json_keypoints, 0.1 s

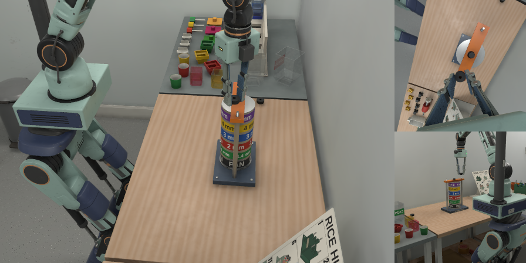R 541 -106 315, -1 0 -100, 79 61 0, 29. Base. Camera 568 -1011 934, -11 76 -64, 99 12 -2
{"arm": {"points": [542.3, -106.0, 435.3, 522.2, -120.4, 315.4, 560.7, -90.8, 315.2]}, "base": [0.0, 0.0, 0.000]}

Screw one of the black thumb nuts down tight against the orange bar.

{"arm": {"points": [541.8, -105.3, 432.5, 533.2, -110.8, 312.5, 549.3, -98.5, 312.5]}, "base": [0.0, -0.1, 0.000]}
